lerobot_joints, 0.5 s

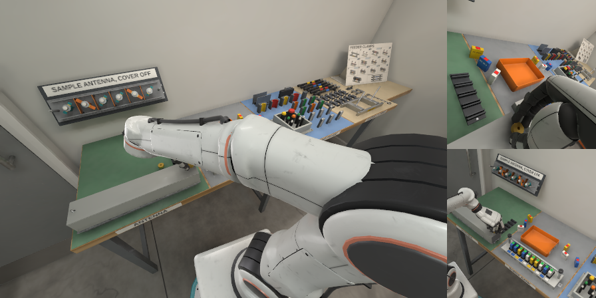R joints -36 -13 125 -64 80 78, 459 123 108, 3 0 -100, 67 -75 2, 17, tips 22 47 177, 34 84 178, 9 87 177, -15 60 80, -31 60 72. Torso joints 394. Base. Camera 17 132 611, 67 -23 -71, -32 -95 0
{"j1.pos": -35.8, "j2.pos": -13.0, "j3.pos": 125.3, "j4.pos": -64.1, "j5.pos": 80.3, "j6.pos": 77.7, "grip.pos": 12, "thumb_x.pos": 21.7, "thumb_y.pos": 47.5, "thumb_z.pos": 176.8, "index_x.pos": 34.1, "index_y.pos": 84.2, "index_z.pos": 178.1, "middle_x.pos": 8.9, "middle_y.pos": 86.9, "middle_z.pos": 177.1, "ring_x.pos": -14.5, "ring_y.pos": 60.3, "ring_z.pos": 79.8, "little_x.pos": -31.3, "little_y.pos": 59.6, "little_z.pos": 72.4, "t1.pos": 394.2, "forward.pos": 0.0, "left.pos": 0.0, "turn_left.pos": 0.0}

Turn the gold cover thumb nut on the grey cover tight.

{"j1.pos": -31.5, "j2.pos": 9.2, "j3.pos": 101.5, "j4.pos": -66.8, "j5.pos": 122.8, "j6.pos": 99.9, "grip.pos": 1, "thumb_x.pos": 21.1, "thumb_y.pos": 59.2, "thumb_z.pos": 173.6, "index_x.pos": 33.0, "index_y.pos": 79.1, "index_z.pos": 176.3, "middle_x.pos": 9.0, "middle_y.pos": 86.3, "middle_z.pos": 177.2, "ring_x.pos": -14.6, "ring_y.pos": 61.1, "ring_z.pos": 78.9, "little_x.pos": -30.5, "little_y.pos": 59.0, "little_z.pos": 72.0, "t1.pos": 394.3, "forward.pos": -0.1, "left.pos": -0.1, "turn_left.pos": 0.0}
